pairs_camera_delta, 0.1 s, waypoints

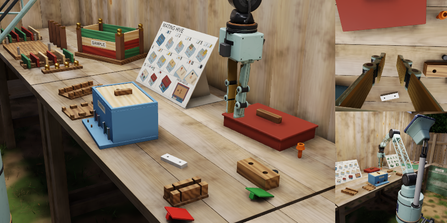R 209 -12 1391, -2 93 37, 39 35 -85, 32. Base. Camera 634, 0 -93 -37

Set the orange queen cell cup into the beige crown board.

position x=+51 y=+18 z=-14 rotation rx=-0.6 ry=+0.6 rz=-1.0 | base forward=+0 left=+0 turn_left=+0.0
